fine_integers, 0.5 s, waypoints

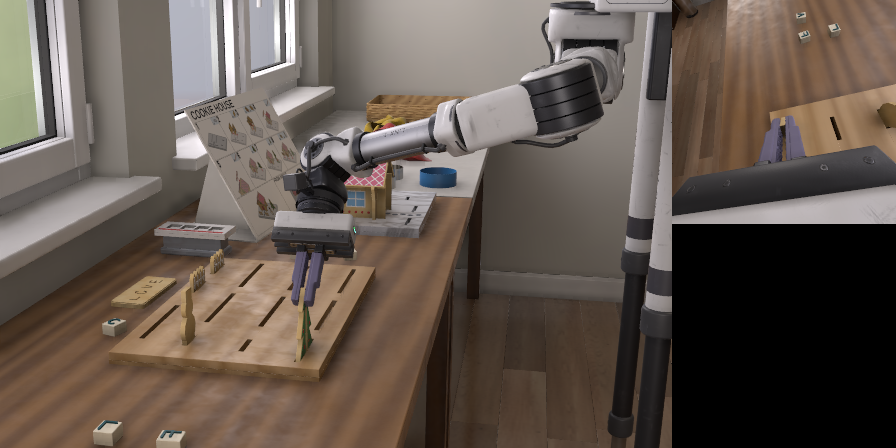R 622 407 98, 0 71 -71, 100 -1 0, 7. Base. Camera 337 1532 511, 20 -94 -26, -98 -21 0
62157,40680,9761,-17677,-17540,-7313,658,0,0,0

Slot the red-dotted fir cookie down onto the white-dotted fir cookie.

62284,40378,14049,-17682,-17536,-7310,767,4,0,1
